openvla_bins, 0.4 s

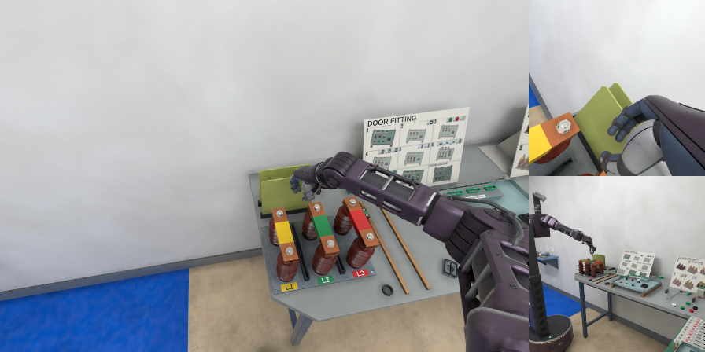R 103 49 733, -1 67 74, -52 -63 57, 20, tips 13 22 103, 20 54 104, 5 54 104, -8 34 55, -18 33 49. Base. Head -9 49. Camera 821, 0 -66 -75

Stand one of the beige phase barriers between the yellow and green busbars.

108 92 168 127 162 168 77 127 125 129 128 132 129 128 131 129 128 128 128 128 128 128 128 128 128 128 128
